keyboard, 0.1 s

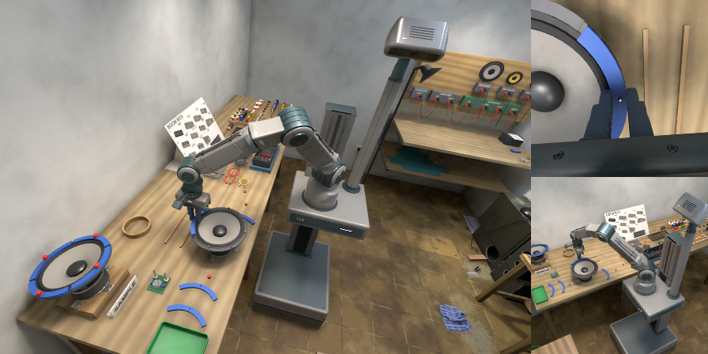R -191 715 633, 0 100 0, -97 0 23, 14. Base. Camera 848, 6 62 79, 99 -10 0

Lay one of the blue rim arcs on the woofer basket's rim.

> f1 x14
